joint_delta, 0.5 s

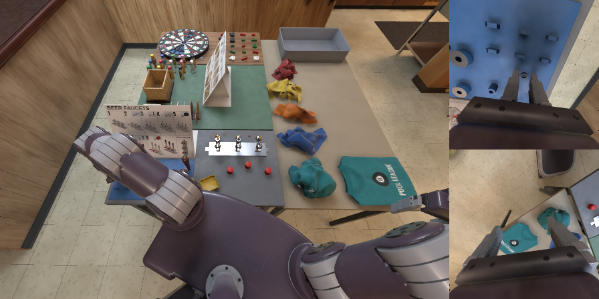R joints 43 24 -4 118 0 42 -43, 322 -431 361, 0 0 -100, 0 100 0, 94. L joints 83 71 33 44 0 31 -59, 119 653 23, 0 0 -100, -41 91 0, 24. Torso joints 915. Base. Head 25 60. Camera 1 30 918, 45 21 -87, 42 -91 0

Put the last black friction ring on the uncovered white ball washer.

R500500500500500500500500 L500520494487500497501500 B500500500
